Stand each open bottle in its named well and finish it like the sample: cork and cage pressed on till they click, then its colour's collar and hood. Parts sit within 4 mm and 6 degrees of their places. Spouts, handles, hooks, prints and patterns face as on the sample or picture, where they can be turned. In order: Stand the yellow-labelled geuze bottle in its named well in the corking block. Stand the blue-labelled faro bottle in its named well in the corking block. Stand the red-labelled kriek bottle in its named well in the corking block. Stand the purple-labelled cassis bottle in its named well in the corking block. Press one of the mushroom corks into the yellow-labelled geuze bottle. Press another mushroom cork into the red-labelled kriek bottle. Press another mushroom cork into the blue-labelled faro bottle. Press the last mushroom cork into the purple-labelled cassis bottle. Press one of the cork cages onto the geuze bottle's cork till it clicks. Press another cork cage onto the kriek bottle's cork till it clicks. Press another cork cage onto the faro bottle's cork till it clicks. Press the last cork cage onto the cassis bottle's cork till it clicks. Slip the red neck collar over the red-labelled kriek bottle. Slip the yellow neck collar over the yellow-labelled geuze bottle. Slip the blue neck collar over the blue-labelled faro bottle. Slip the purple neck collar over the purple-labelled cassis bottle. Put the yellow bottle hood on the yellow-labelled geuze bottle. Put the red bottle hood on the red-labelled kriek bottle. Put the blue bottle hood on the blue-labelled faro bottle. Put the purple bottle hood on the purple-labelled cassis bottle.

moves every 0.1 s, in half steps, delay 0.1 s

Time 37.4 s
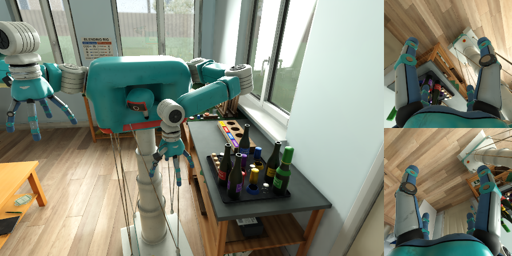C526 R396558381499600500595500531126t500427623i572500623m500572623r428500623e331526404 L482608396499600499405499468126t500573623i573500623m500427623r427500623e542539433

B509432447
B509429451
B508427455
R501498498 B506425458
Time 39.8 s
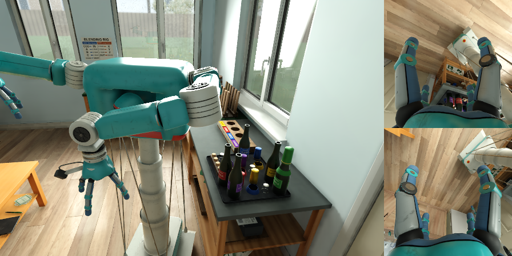C526 R359559395500600501599500488126t500427623i572500623m500572623r428500623e310526444 L442608372499600500401499512126t500573623i573500623m500427623r427500623e513539380

L499496506 B501501490
B502502493
B498501512
B496500539
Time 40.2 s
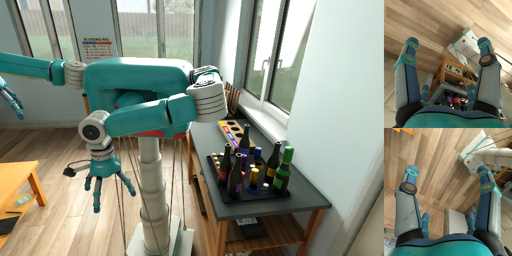C526 R359559396500600501599500488126t500427623i572500623m500572623r428500623e310526444 L443608374499600500401499511126t500573623i573500623m500427623r427500623e514539383

L507496504 B492501553
R502496504 B489503561
R500498500 L499498502 B488504567
L500498500 B487506570
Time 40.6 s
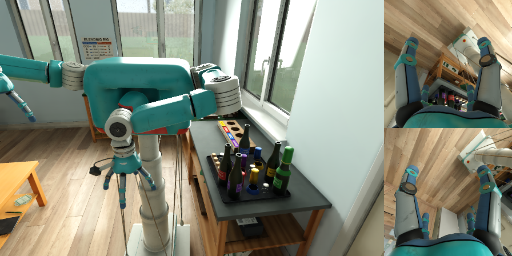C526 R373558388500600501600500505126t500427623i572500623m500572623r428500623e316526427 L458608380499600500400499495126t500573623i573500623m500427623r427500623e527539399

L503498499 B487507568
B489510560
B492512549
B496513534
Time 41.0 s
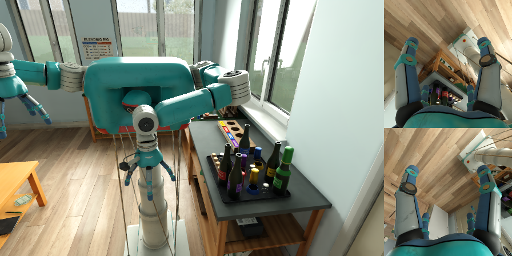C526 R385558383499600500598501519126t500427623i572500623m500572623r428500623e324526413 L471608387499600499402499481126t500573623i573500623m500427623r427500623e536539415

B494514515
R497498501 L498498499 B484515492
B472514486
L493490517 B469511496
